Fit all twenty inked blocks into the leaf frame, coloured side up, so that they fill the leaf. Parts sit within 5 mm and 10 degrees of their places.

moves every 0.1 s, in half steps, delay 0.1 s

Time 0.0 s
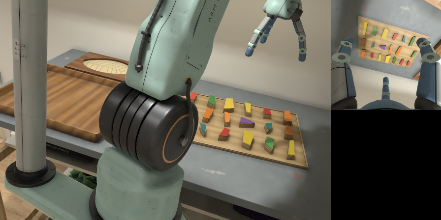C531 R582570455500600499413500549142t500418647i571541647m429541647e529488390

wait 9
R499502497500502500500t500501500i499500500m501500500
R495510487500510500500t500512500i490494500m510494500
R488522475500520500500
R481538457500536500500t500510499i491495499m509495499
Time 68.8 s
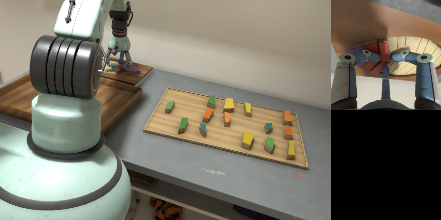C531 R467642565500599511419493559030t500477632i520511632m480512633e465532485

R518464488499504502500
R539462476499508502500
R563470461499514502500
R582480448498520503500
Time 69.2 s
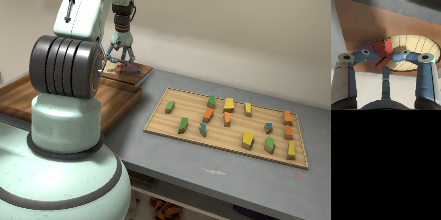C531 R473634562499599511422492562033t500475632i521512633m479512633e469524481

R597492441496522502500
R606498435496524502500
R607500433496524502500
R606500435497524501500
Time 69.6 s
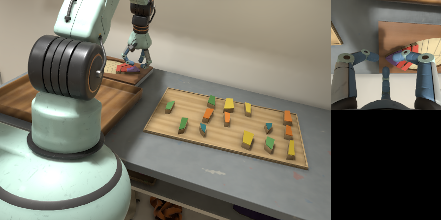C531 R494633548499600510434492575034t500475632i521512633m479512633e480517474

R606500435497524501500
R608500431496526502500
R607500433496526502500
R607500433497524501500
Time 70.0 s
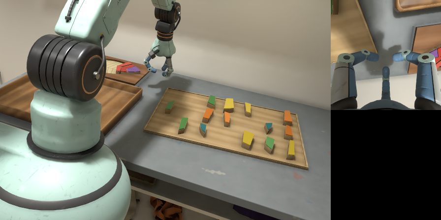C531 R517633534499600508450492586034t500475632i521512633m479512633e491514467

R608500431497524501500
R607500433496524499500
R607500433496524499500
R607500433497526501500
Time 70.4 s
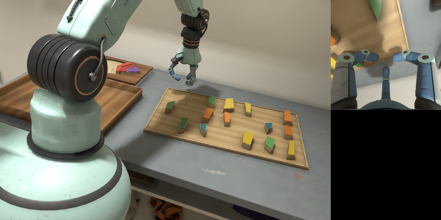C531 R540633519499600506466494594034t500475632i521512633m479512633e502514461

R607500433497526501500
R607500433497524501500
R605502432497524501500
R607500433496524499500
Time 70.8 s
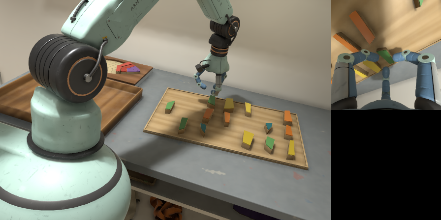C531 R563632505499600505484495599034t500475632i521512633m479512633e514518455

R608500431496526499500
R608500431497526501500
R605500432497524501500
R604500434498524499500
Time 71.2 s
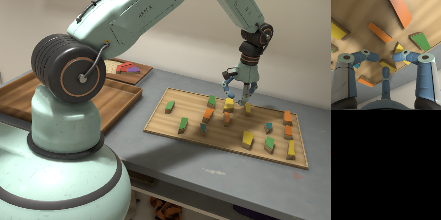C531 R586632490499600502504498600034t500475632i521512633m479512633e526525448

R606500435497524498500
R607504433497524498500
R595522440498522499500
R581538446498520499500
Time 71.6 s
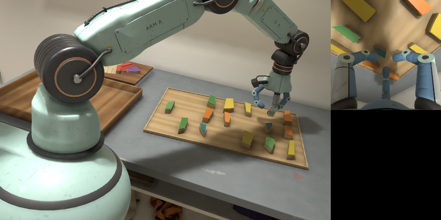C531 R609633475499600501521500598034t500475632i521512633m479512633e538539441

R562538460498514499500
R543528474498510499500
R525522485
R512518494
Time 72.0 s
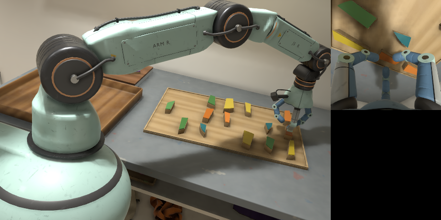C531 R621640468499600499531501595034t500475632i521512633m479512633e544554437

R503512499501502498500
R500508500
R500504500
hold
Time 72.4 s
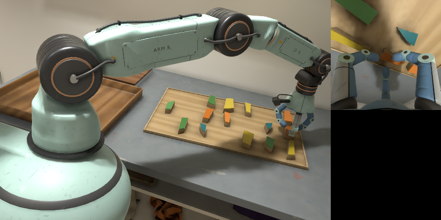C531 R622643467500600500532500595034t500475632i521512633m479512633e545555437

hold
R499512502500498500500
R500522500500496500500
R502522501
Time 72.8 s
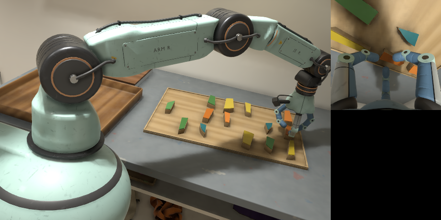C531 R622645467499600500531500595034t500475632i521512633m479512633e545557437

R502512501
R500506500
hold
Rt500500501
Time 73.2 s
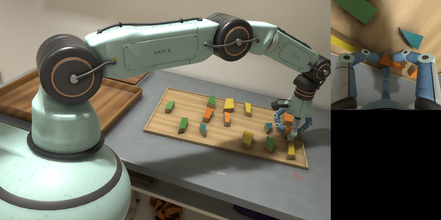C531 R622647467500600500530500595033t500475632i521512633m479512633e545558437

R500502500
Rt500506501i496497500m504497500
Rt500505500
R500502500500500500500t500505500i496498500m504497500
Rt500504500i495498500m505497500
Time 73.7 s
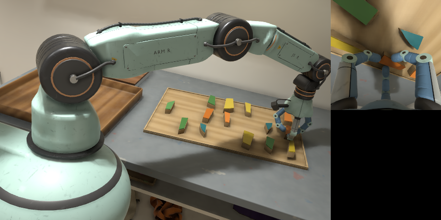C531 R622647467500600499530501595025t500480633i518510633m482510633e545558437

Ri496498500m505498500
Rt500499500i499500500m501500500
Rt500500498i496498497m504499497
Rt500503497i493497495m506497495
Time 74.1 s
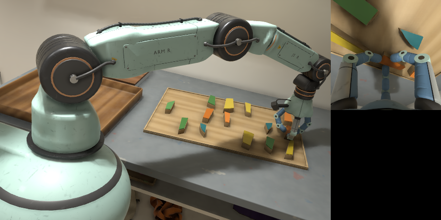C531 R622647467500600500530500595023t500481633i517509633m483509633e545558437

Rt500503498i494497496
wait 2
R500492500
R500482500
R500470500
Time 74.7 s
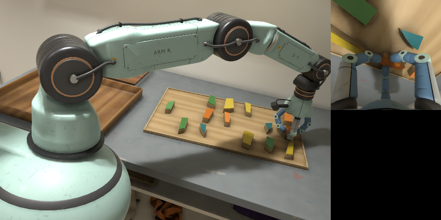C531 R622646467500600500530500595022t500481632i517509633m483508633e545557437

R497462501
R483462510
R462464523500498500500
R435454538500496500500
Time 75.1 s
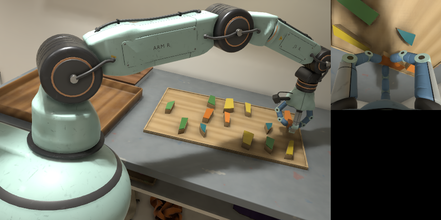C531 R620639469500600500530500595022t500481632i517509633m483508633e542547439

R413444549500494500500
R400462557499494502500
R392486561499494502500
R391500563499492502500
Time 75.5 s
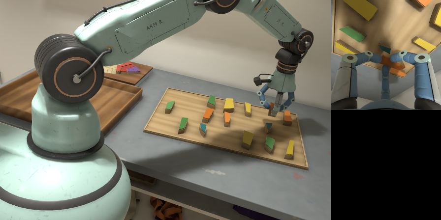C531 R600630479500600500526500597022t500481632i517509633m483508633e529527445

R388500563501492503500i493498496m507498496
R388500563501494503500
R388498563502494501500
R388500563502494501500
